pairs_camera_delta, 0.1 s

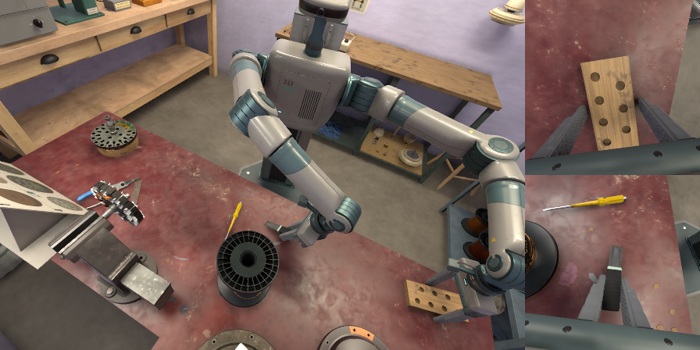R 81 194 805, -46 37 81, 58 -56 59, 26. L 526 380 735, -13 65 75, 23 -72 66, 96. Base. Camera 747, 13 -65 -75

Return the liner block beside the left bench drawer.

R: position x=+0 y=+8 z=+6 rotation rx=-0.7 ry=+0.7 rz=-0.7 grip=+14 | L: position x=+0 y=+0 z=+0 | base forward=+0 left=+0 turn_left=+0.0
